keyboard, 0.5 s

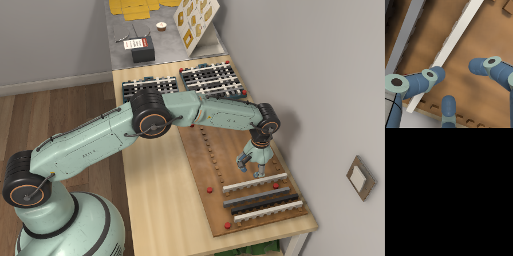R 212 998 757, 0 100 0, -26 0 97, 38, tips 0 -14 147, 30 16 146, -29 17 147. Base. Camera 1073, 0 72 69, 100 0 0

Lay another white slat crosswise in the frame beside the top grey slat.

> d8 f16 s10
